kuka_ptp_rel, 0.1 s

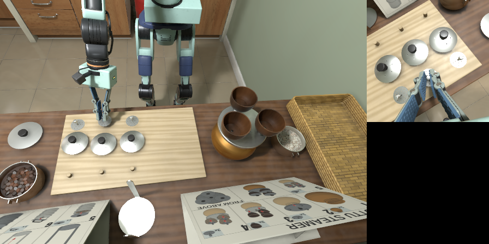R joints 45 46 27 98 136 -19 23, 611 -250 67, 40 -11 -91, -24 -97 1, 11. Torso joints 377. Camera 1025 -44 684, -52 12 -85, 8 99 9

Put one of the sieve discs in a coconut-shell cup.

PTP_REL {A1 1.04, A2 -1.36, A3 2.26, A4 0.34, A5 1.05, A6 -1.57, A7 -0.94}
GRIP(0.0)
